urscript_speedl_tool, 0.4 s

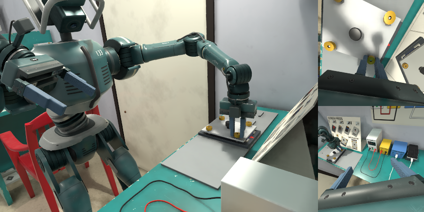R -184 122 421, 79 59 -15, -16 -4 -99, 110. L 236 380 675, 0 100 0, 83 0 -55, 21. Base. Camera 1234, -4 35 94, 99 10 0

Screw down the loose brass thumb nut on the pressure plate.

speedl(in_tool([0.000, 0.000, 0.000, 0.00, 0.00, 0.00]), a=5) # right
rq_move(0) # right
speedl(in_tool([0.000, 0.000, 0.000, 0.00, 0.00, 2.11]), a=5) # left
rq_move(225) # left
set_base([0.000, 0.000, 0.000])
